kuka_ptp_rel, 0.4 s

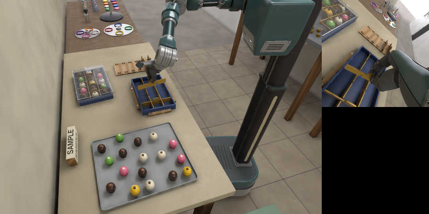R joints 90 2 -110 85 -107 107 -28, 519 32 953, 3 -8 -100, 36 -93 9, 0, tips 15 39 124, 24 51 125, 6 53 125, -10 43 56, -22 42 50. Torso joints 755. Base. Camera 507 874 1559, -3 -73 -68, -100 3 0

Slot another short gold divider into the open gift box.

PTP_REL {A1 -6.45, A2 -2.22, A3 3.44, A4 -5.05, A5 -4.32, A6 3.30, A7 1.82}
SET_torso({t1 2.3})
